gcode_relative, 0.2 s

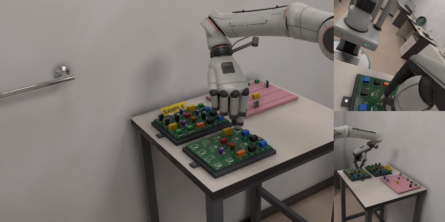R 571 149 90, -4 1 -100, -92 39 4, 0, tips 21 52 177, 23 80 178, 9 64 89, -15 61 79, -31 60 72. Base. Camera -276 776 654, 81 -39 -44, -47 -88 -8

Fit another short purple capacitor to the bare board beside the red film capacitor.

G91 G1 X1.3 Y1.0 Z-1.0 A-0.1 B0.1 C0.0 S0.0
M100 (base) 36.8 24.8 0.0
